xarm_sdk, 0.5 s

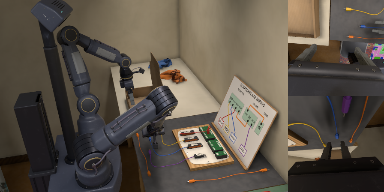R 359 172 58, 1 69 -72, -100 1 0, 25. L 288 359 199, 8 0 -100, 0 -100 0, 110. Base. Camera 160 -1200 975, 11 89 -44, 98 -17 -8
right.set_servo_cartesian([359.2, 172.4, 57.9, -179.9, 43.6, -90.7])
right.set_gripper_position(196)
left.set_servo_cartesian([288.5, 359.5, 198.5, 179.9, -4.8, -0.1])
left.set_gripper_position(850)
base.move(0.0, 0.0, 0.0)

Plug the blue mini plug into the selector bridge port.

right.set_servo_cartesian([355.6, 173.3, 55.8, -179.7, 44.9, -91.8])
left.set_servo_cartesian([288.5, 359.5, 198.4, 180.0, -4.8, -0.1])
base.move(0.0, -0.2, 0.0)
